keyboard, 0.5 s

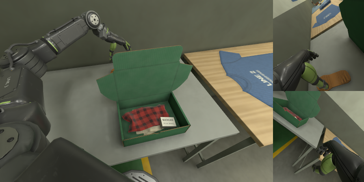R 517 423 16, -5 99 16, -23 -17 96, 44, tips 15 17 124, 21 77 125, 4 77 125, -13 77 121, -28 79 110. L -91 382 587, 1 100 0, -89 1 -46, 96, tips 15 9 124, 21 -103 125, 4 -103 125, -13 -103 121, -28 -102 104. Base. Head 27 49. Camera 592, 0 75 66, 100 0 0

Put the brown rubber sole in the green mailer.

L> a32 f110 w20 e7
